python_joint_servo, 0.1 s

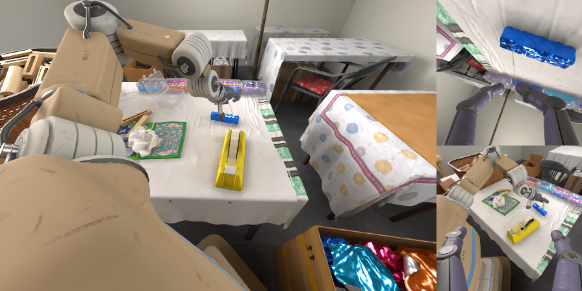R joints 124 30 -53 110 -59 32 -146, 282 16 386, -3 86 -51, 100 -2 -8, 126, tips 0 -74 146, 0 74 147. L joints 135 59 -126 126 -68 -38 106, 511 422 108, 75 25 -61, -55 75 -37, 16, tips 0 17 147, 0 -15 147. Torso joints 301. Camera 104 59 419, 47 50 -73, 73 -69 0
right.servo_j([2.156, 0.520, -0.924, 1.923, -1.031, 0.561, -2.551])
right.gripper.move(0.126)
right.move_thumb(0.000, -0.074, 0.146)
right.move_index(0.000, 0.074, 0.147)
left.servo_j([2.353, 1.026, -2.201, 2.193, -1.185, -0.664, 1.849])
left.gripper.move(0.016)
left.move_thumb(0.000, 0.017, 0.147)
left.move_index(0.000, -0.015, 0.147)
torso.move(0.301)

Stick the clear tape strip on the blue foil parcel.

right.servo_j([2.154, 0.521, -0.924, 1.926, -1.030, 0.559, -2.551])
left.servo_j([2.299, 1.059, -2.172, 2.222, -1.171, -0.760, 1.764])
left.gripper.move(0.015)
left.move_thumb(0.000, 0.016, 0.146)
left.move_index(0.000, -0.016, 0.147)
